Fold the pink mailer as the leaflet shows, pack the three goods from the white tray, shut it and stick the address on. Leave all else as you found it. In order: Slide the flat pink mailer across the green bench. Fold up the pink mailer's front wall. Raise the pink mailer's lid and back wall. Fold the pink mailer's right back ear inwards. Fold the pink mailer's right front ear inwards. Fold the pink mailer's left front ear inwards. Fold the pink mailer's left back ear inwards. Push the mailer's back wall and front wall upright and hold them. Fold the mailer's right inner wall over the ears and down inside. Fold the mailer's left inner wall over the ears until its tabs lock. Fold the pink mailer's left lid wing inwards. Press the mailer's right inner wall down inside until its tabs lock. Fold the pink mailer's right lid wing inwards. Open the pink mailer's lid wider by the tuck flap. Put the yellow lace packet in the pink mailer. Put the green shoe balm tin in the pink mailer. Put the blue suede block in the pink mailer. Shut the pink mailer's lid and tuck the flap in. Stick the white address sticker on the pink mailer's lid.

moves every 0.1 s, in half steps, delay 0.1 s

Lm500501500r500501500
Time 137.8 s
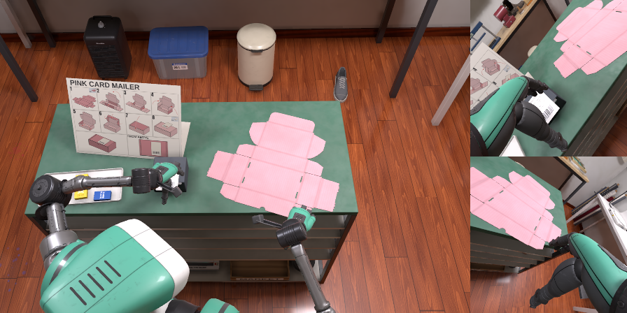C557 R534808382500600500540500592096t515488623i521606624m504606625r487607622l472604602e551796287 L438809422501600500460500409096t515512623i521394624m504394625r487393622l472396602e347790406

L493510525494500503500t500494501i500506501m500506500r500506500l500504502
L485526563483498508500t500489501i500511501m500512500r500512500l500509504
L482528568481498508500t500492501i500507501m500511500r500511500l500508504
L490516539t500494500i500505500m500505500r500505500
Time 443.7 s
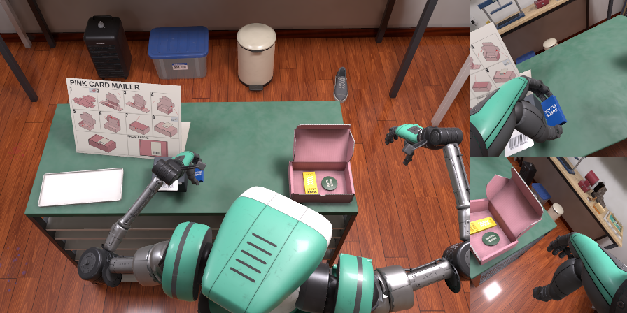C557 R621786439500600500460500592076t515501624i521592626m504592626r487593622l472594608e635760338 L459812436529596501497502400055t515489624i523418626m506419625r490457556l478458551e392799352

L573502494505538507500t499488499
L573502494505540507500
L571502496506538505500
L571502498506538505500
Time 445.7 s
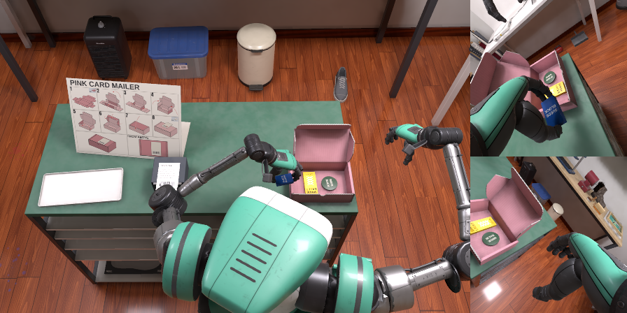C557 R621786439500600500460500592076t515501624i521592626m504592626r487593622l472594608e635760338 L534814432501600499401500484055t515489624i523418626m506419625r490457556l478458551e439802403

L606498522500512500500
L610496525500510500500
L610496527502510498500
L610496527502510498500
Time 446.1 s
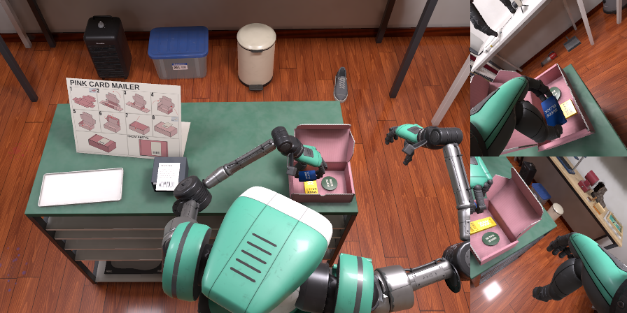C557 R621786439500600500460500592076t515501624i521592626m504592626r487593622l472594608e635760338 L555814435499600499400499495055t516489624i523418626m506419625r490457556l478458551e459798408

L602498526502508498500
L567498516
L525498507502502498500
L500498504
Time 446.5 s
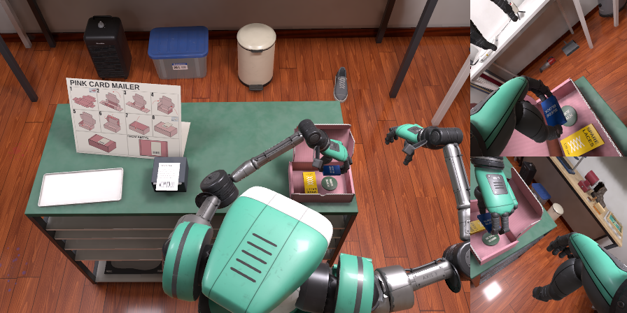C557 R621786439500600500460500592076t515501624i521592626m504592626r487593622l472594608e635760338 L575814439499600499400499502055t516489624i523418626m506419625r490457556l478458551e479790408

hold
L498500500500498498500
hold
L500500500
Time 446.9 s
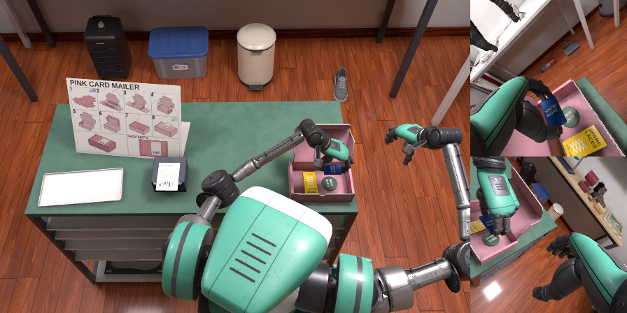C557 R620786439500600500460500592076t515501624i521592626m504592626r487593622l472594608e635760338 L574813440500600500400500502055t516489624i523418626m506419625r490457556l478458551e479790408

L500514500t499488499i500506499
L498544498
L498566498
L500566498
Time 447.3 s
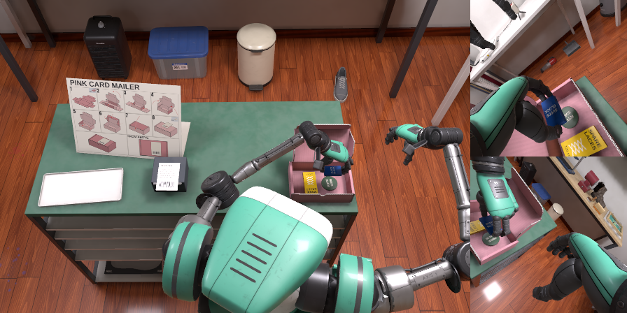C557 R621786439500600500460500592076t515501624i521592626m504592626r487593622l472594608e635760338 L575817440500600500400500501055t515489624i524418625m506419625r490457556l478458551e478792407

L500560500
L500560498
L498552498
L498538498
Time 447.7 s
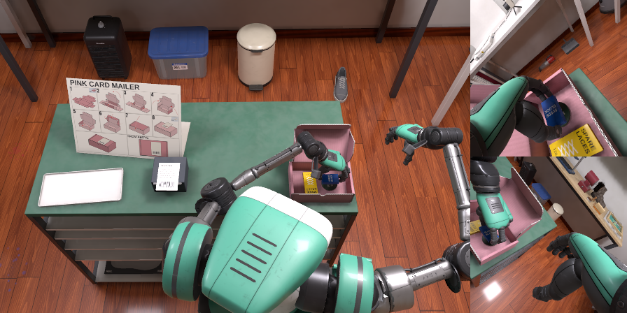C557 R621786439500600500460500592076t515501624i521592626m504592626r487593622l472594608e635760338 L575830440500600500400500501055t514489624i524418625m506419625r490457556l478458551e477797405

L500526502t501488499e496504500
L500524500
L500518500t501494500i500503500m500503500
Lt499500500i500500501m500501500
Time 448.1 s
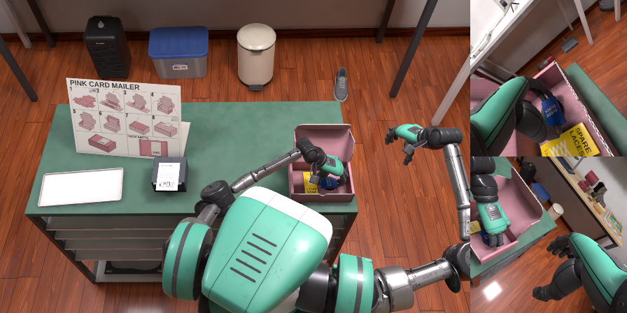C557 R621786439500600500460500592076t515501624i521592626m504592626r487593622l472594608e635760338 L575837440500600500400500501055t515489624i524418625m506419625r490457556l478458551e477799404

Lt500501500i500499500m500499500
Lt500501500i500498500m500498500
Lt500502500i500498499m500497500
Lt500502500i500497500m500497500
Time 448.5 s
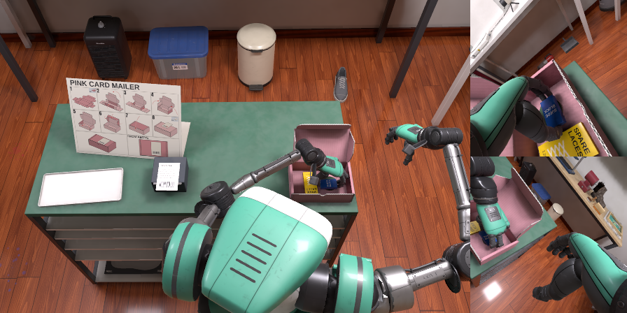C557 R621786439500600500460500592076t515501624i521592626m504592626r487593622l472594608e635760338 L575838440500600500400500501059t515491624i524417625m506417625r490457556l478458551e477800404

Lt500503500i500497500m500497500
Lm500497500r500501502l500501501
Lr500502506l501502505
Lr500502504l500501503
Lr500503504l501502506
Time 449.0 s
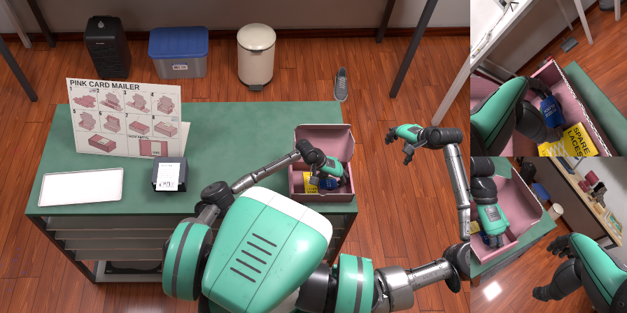C557 R621786439500600500460500592076t515501624i521592626m504592626r487593622l472594608e635760338 L575838440500600500400500501065t515494624i524413625m506413625r490458558l478459552e477800404

Lr500502504
hold
Lt500499500l500500502
Lr500500502
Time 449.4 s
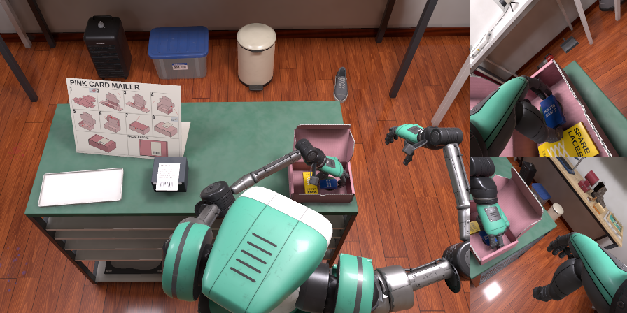C557 R621786439500600500460500592076t515501624i521592626m504592626r487593622l472594608e635760338 L575838440500600500400500501066t515494624i524413625m506413625r490461564l479461558e477800404

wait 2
L500478500r500499501
L500454500
L500420500
L496402500
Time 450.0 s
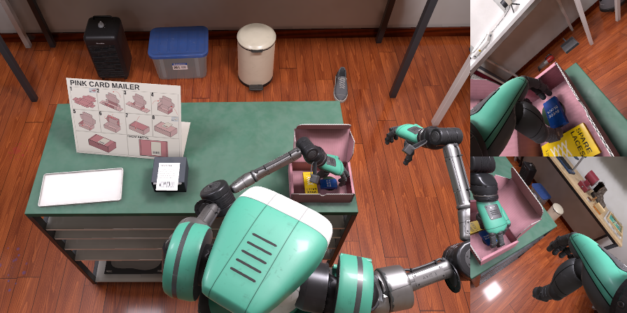C557 R621786439500600500460500592076t515501624i521592626m504592626r487593622l472594608e635760338 L575834440500600500400500501065t515493624i524413625m506413625r490460566l478461559e477798404

L480402496
L459418491500496500500
L427452484500492500500
L404482477498490500500
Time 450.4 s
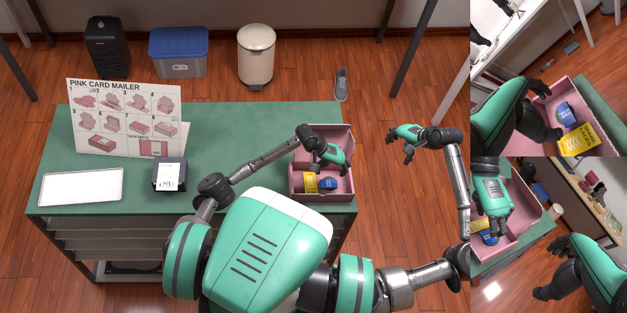C557 R621786439499600500460500592076t515501624i521592626m504592626r487593622l472594608e635760338 L571816439500600501400500500065t515493624i524413625m506413625r490460566l478461559e474793408

L390500473498490502500
L388502473498490502500
L390504477498490502500e393520484
L391504486498490498500t500503500i500497500m500497500
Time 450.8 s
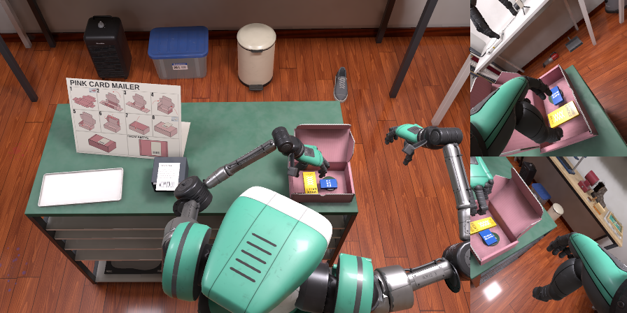C557 R620786439499600500460500592076t515501624i521592626m504592626r487593622l472594608e635760338 L550813435500600501400501493065t515493624i524413625m506413625r490460566l478461559e454799407

L396504508497500490500t500506500i500493500m500494500
L404504531496512479500
L410506550495520471500
L411506560496522467500
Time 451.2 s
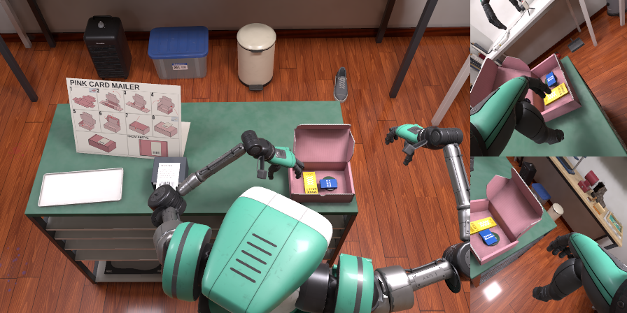C557 R621786439499600500460500592076t515501624i521592626m504592626r487593622l472594608e635760338 L530814436508600500401508493075t515498624i524408625m506408625r490460566l478461559e434803401

L412506564496522467500
L412506566496522467500
L412506566498522468500
L412506566498522468500
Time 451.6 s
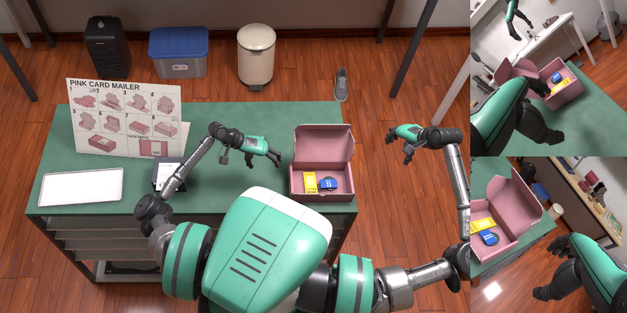C557 R621786439500600500460500592076t515501624i521592626m504592626r487593622l472594608e635760338 L513815448531595495405531507077t515499624i524407625m506407625r490460566l478461559e425805396

L414506567497522470500
L420504563497520472500
L449502538498512482500
L480502514501506494500
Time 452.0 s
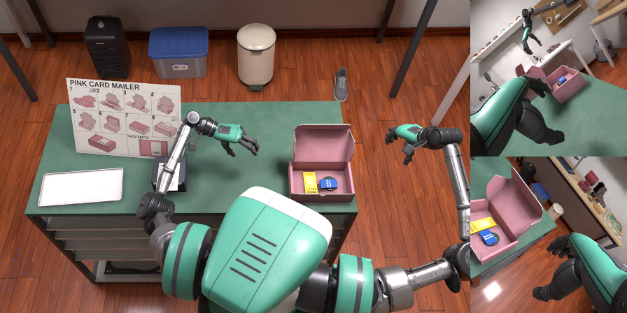C557 R621786439500600500460500592076t515501624i521592626m504592626r487593622l472594608e635760338 L496816461550585487417552520077t515499624i524407625m506407625r490460566l478461559e428803399

hold
hold
hold
B500498501
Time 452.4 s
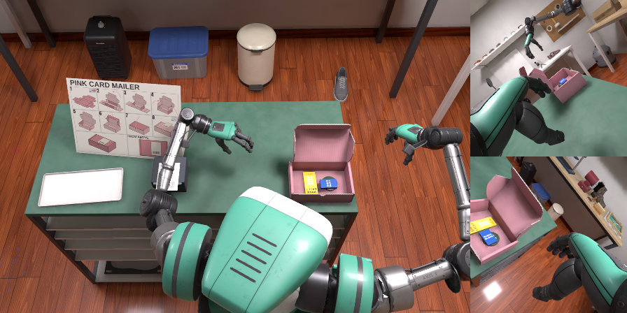C557 R621786439500600500460500592076t515501624i521592626m504592626r487593622l472594608e635760338 L494816463553584486419555522077t515499624i524407625m506407625r490460566l478461559e429802400

B498493505
B496484510
L502496498500500500500 B494475515
B492466520
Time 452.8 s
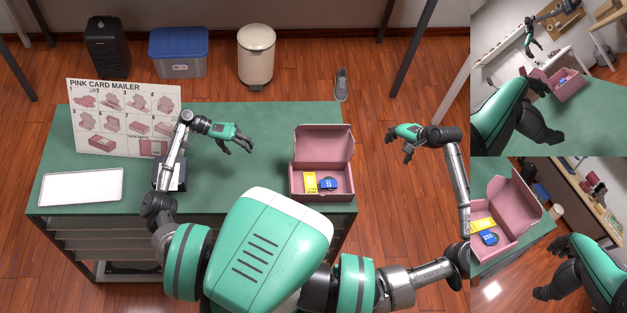C557 R621786440500600499459501591076t515501624i521592626m504592626r487593622l472594608e637760338 L493816462553584486419555521077t515499624i524407625m506407625r490460566l478461559e431802398

B491460525
L504500498 B490454528
B489450531
B488447533
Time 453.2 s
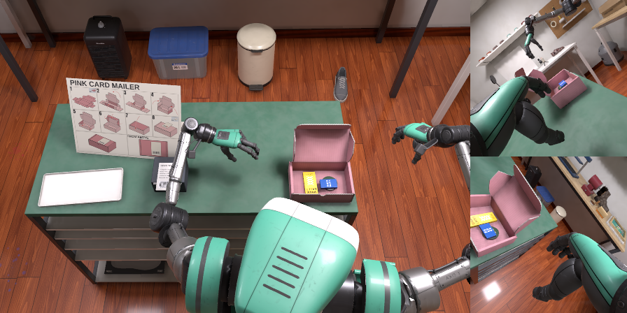C557 R628786440500600500453500588076t515501624i521592626m504592626r487593622l472594608e650760340 L499816454554584490418555516077t515499624i524407625m506407625r490460566l478461559e440802386

B488445534
B488445534
B488446533
B489450531
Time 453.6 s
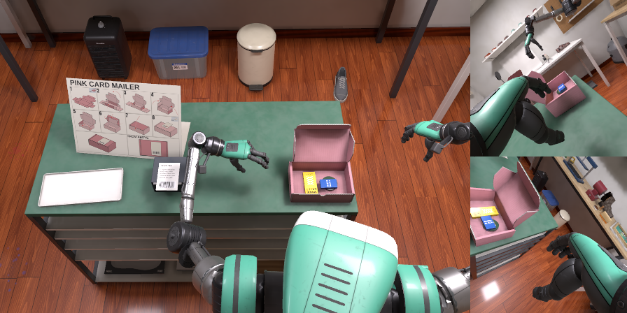C557 R637786441500600500445500584076t515501624i521592626m504592626r487593622l472594608e668760344 L507816443554584495417554508077t515499624i524407625m506407625r490460566l478461559e455802370

B490454528
B491460525
B492467521
B494475516
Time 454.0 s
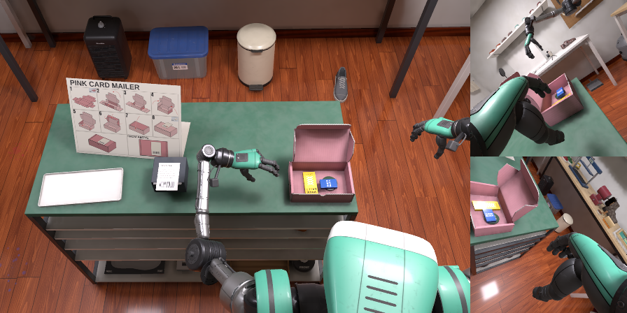C557 R644786444500600500438500579076t515501624i521592626m504592626r487593622l472594608e683760349 L515816435554584500416554501077t515499624i524407625m506407625r490460566l478461559e469802358

B496483511
B498491505
hold
hold
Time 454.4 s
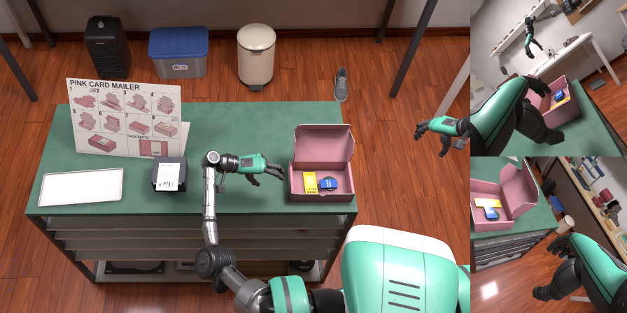C557 R647786445499600500436500577076t515501624i521592626m504592626r487593622l472594608e689760352 L519816432554584502416554498077t515499624i524407625m506407625r490460566l478461559e475802353

hold
hold
hold
hold
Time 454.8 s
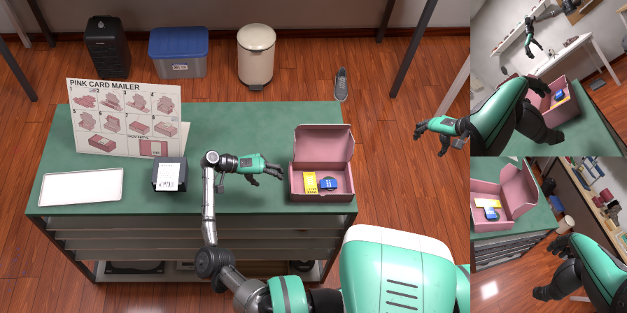C557 R647786445500600499436500577076t515501624i521592626m504592626r487593622l472594608e689760352 L518816432554584501416555498077t515499624i524407625m506407625r490460566l478461559e475802353

hold
hold
R460498514500510500500 L524524503
R420496529500520500500 L547548507500502500500
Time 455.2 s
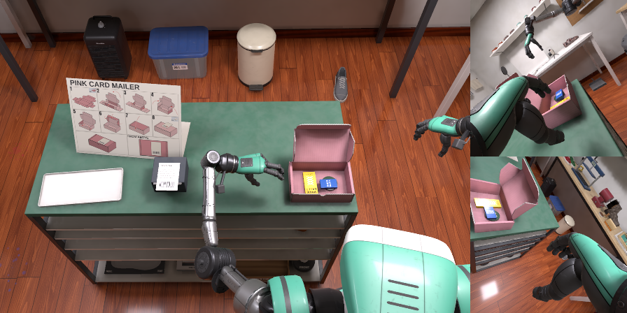C557 R647786445500600499436500577076t515501624i521592626m504592626r487593622l472594608e690760352 L518816432554584501416554498077t515499624i524407625m506407625r490460566l478461559e475802353

R397496539500526498500 L553570508
R397496541500526498500 L539570509500502500500
R397496539502526500500e449482555 L522554502
R397494537502526500500e444478554 L508530501
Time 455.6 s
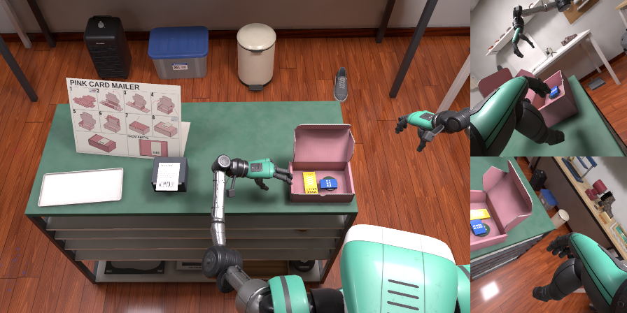C557 R630786452500600499449501586076t515501624i521592626m504592626r487593622l472594608e682759361 L528828433554584500416554499077t515499624i524407625m506407625r490460566l478461559e481806354

R399492535502526500500 L500518498
R399496537500526498500 L498518498
R399494539502526500500 L498516500
R397496539502526500500 L498520500
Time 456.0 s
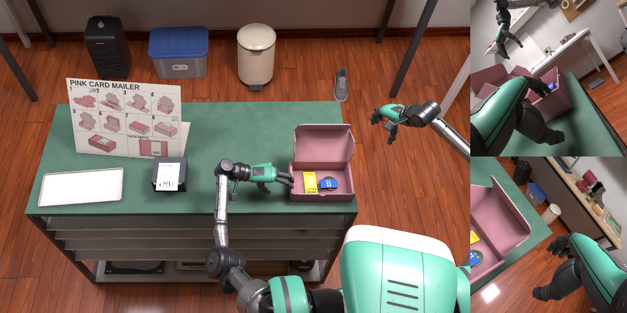C557 R609785459500600499465501594076t515501624i521592626m504592626r487593622l472594608e669755372 L529833433555584501416555499078t515499624i524406625m506406625r490460566l478461559e482808354

R399496537502526500500e404480543
R399496539500524498500e393476536 Li499503501m500504501
R401496541502524498500 Li499504501m500506501
R399498539502526500500 Li499505501m500507501
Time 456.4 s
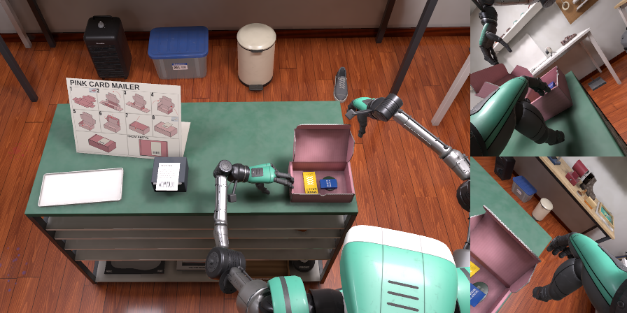C557 R588784467500600499482501598076t515501624i521592626m504592626r487593622l472594608e650751382 L528834433556583501417556499081t515499624i524404625m507402624r490460566l478461559e482808354

R401502539500526500500 Lm499508501
R408512534498524500500 Li499506500m499509501
R440548515494516499500 L502514498i499506500
R477580493488506501500 Li500506500m500510501
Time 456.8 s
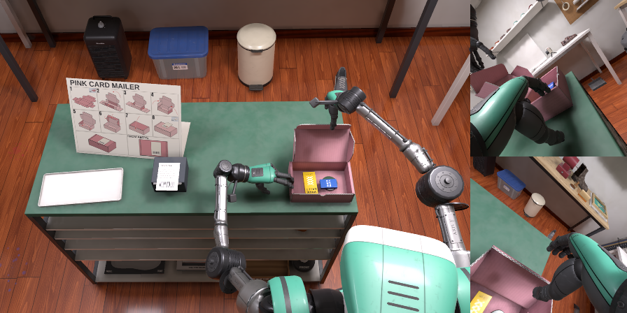C557 R568784474500600499500501600076t515501624i521592626m504592626r487593622l472594608e621750385 L528834433556583501417556499081t515499624i524405625m506403625r490460566l478461559e482808354

R502584482486500500500 Li500506501
R505566476488500501500 Lm500512501
R501552472490500501500e528514505 L502514500
R499546474492500501500 Lm500512501
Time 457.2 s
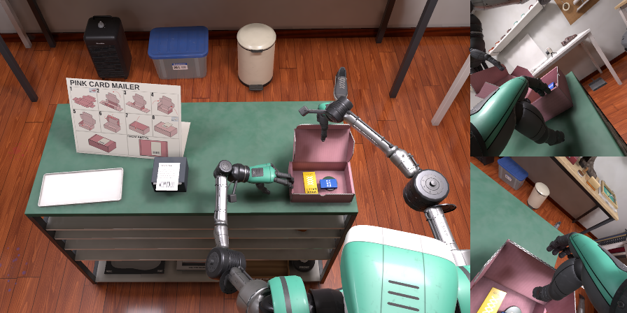C557 R565799471500600490503510599076t515501624i521592626m504592626r487593622l472594608e619756386 L528833433557582501418557499079t515499624i524407625m506404625r490460566l478461559e482808354

R500532484494500499500
hold
Lm500513501
Li500503501
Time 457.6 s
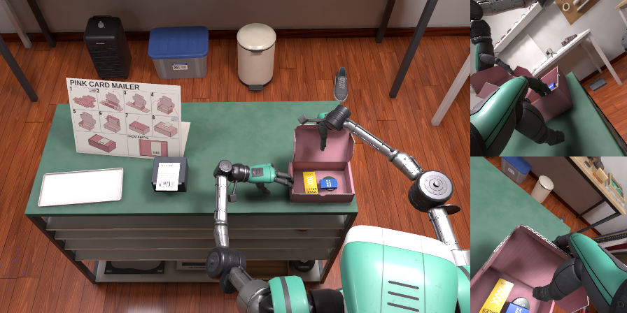C557 R565805467500599486503514599076t515501624i521592626m504592626r487593622l472594608e623758386 L528833433557582501418557500078t515499624i524408625m507404625r490460566l478461559e483808354

Lm499514501
Lm499514500
hold
R500500504 Li500502500
R499502506 Lm500515500
R500502504 Lm500515499
Li500501500
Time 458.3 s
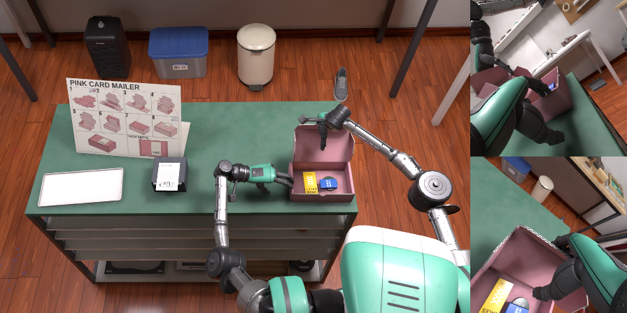C557 R565805467500599486503514599076t515501624i521592626m504592626r487593622l472594608e622758386 L528833433557582501418557500078t515499624i524408626m506405626r490460566l478461559e483808354

hold
Lm499515499
R499498490504500500500 Li499500500
R498494464510500499500 Lm499516499
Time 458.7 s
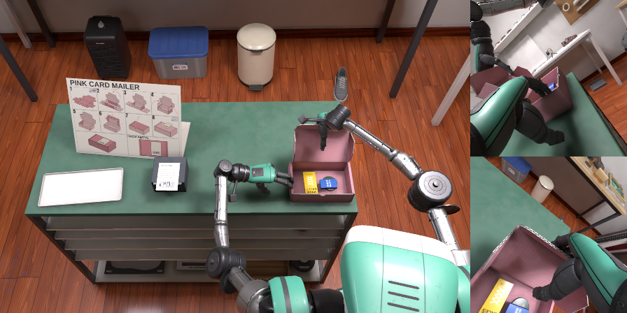C557 R565805467500599486503514599076t515501624i521592626m504592626r487593622l472594608e622758386 L529833433557582501418557500077t515499624i524408626m507405625r490460566l478461559e483808354

R499490441516500500500
R498488431516500500500
R498490431516498500500e561482491 Li500499500
R496490431516498500500e551482490 Li501499500m500516500
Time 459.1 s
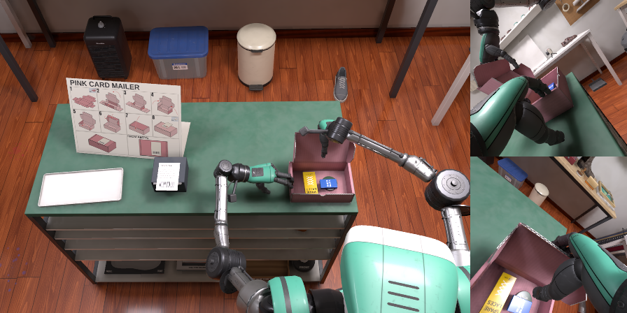C557 R565803458500600496503504600076t515501624i521592626m504592626r487593622l472594607e635756386 L529833433557582501418557500077t515499624i523408626m506406625r490460566l478461559e483808354

R496494431e539484490
R496500427496500500500i500500499e527492493 Lm500517500
R498510427484500498500e517498496 Li500499500
R498518431476500499500e508504499
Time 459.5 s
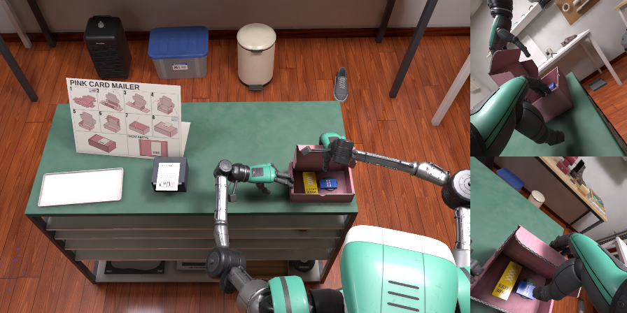C557 R564802443500600503502497600077t515501624i521592626m504593626r487593622l472594608e643753384 L529833433557582501418557500078t515499624i524408625m506405625r490460566l478461559e483808354

R498520447476500501500t500503500i500499500r500495500l500495502e506502499
R498520468t500509501i500496501m500498500e502504500
R498518482494500499500 Li500498499m499518499
R500520486t500507500i500495500m500497499r500497500
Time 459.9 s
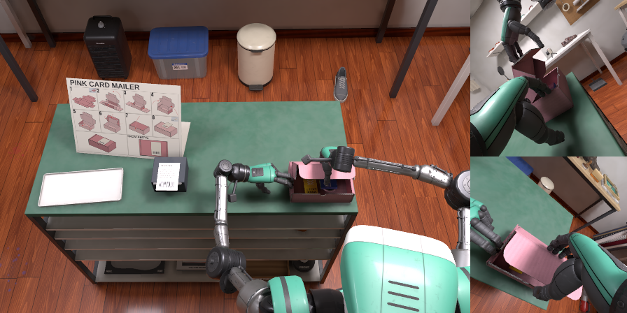C557 R564805432499600490502510600074t515504625i521592625m504593626r487590622l472590609e645754383 L529833433557582501418557500078t515499624i524407626m507406625r490460566l478461559e483808354

R499518490500500500500i500496500m500497499r500497500l500499500 Li500498500
R500514498504500500500m500497500l500499500
R500512504506500499500t500504500r500500499
R500512504506500499500t500507500i500495501m500497501l500499500 Li500501500m500518499
